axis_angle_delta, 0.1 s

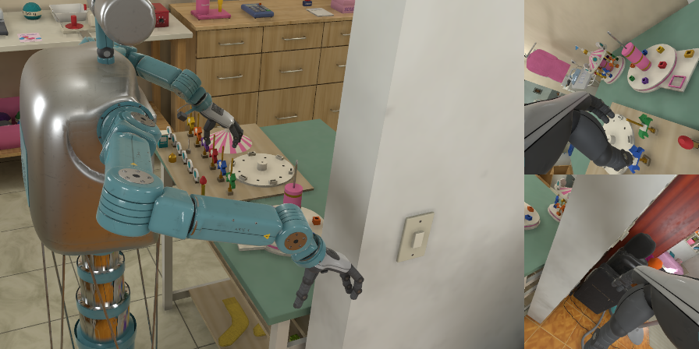R 347 -570 265, 0 0 -100, 100 0 0, 96, tips 15 -12 123, 21 106 124, 4 106 125. L 421 242 195, 11 21 -97, -90 44 -1, 66, tips 15 -6 125, 21 -87 126, 4 -87 126. Base. Camera -193 -1385 1084, 37 79 -50, 92 -39 7

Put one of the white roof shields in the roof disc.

right position: 0.0 0.0 0.0; rotation: -0.98 -0.07 -0.20 0.1
left position: -2.1 6.4 -0.1; rotation: -0.44 0.21 0.88 12.6; gripper: 6.6; thumb: 0.0 0.0 0.0; index: 0.0 0.0 0.0; middle: 0.0 0.0 0.0
